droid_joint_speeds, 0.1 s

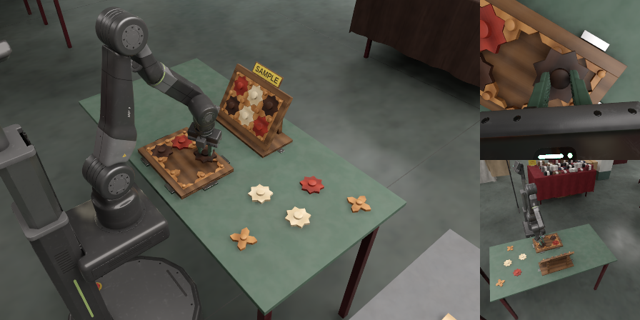R joints -6 26 111 19 37 -41, 424 23 75, 11 21 -97, 55 -83 -12, 28. Torso joints 433. Base. Camera -176 -945 1061, 46 58 -67, 79 -62 0

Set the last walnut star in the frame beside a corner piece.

[0.13, 0.15, 0.06, 0.12, -0.17, -0.27, 1.00, 0.000, 0.000, 0.000, 0.00]
